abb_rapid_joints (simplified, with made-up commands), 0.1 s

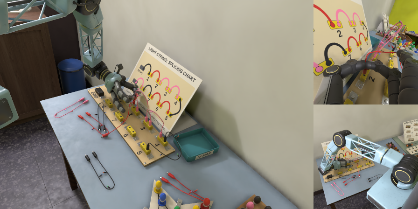R joints -6 86 17 75 -83 95 -117, 729 -55 91, -3 -97 -26, -99 -2 16, 0, tips 0 -11 157, 30 95 176, 0 6 160, -30 95 176. Torso joints 708. Base. Camera -15 -559 751, 70 36 -61, 52 -85 9
MoveAbsJ [-5.8,85.8,17.4,74.7,-82.7,94.8,-116.6], v10, fine, tool0;
g_MoveTo 0.0;
Set_thumb [0.0,-10.6,157.3];
Set_index [30.3,94.7,175.9];
Set_middle [0.0,6.1,159.6];
Set_ring [-30.3,94.7,176.1];
Set_torso [707.6];
Set_base [0.0,0.0,0.0];

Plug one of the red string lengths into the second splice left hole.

g_MoveTo 0.1;
Set_thumb [0.0,5.4,146.4];
Set_index [30.3,95.4,175.9];
Set_middle [0.0,-19.8,140.7];
Set_ring [-30.3,95.2,175.6];
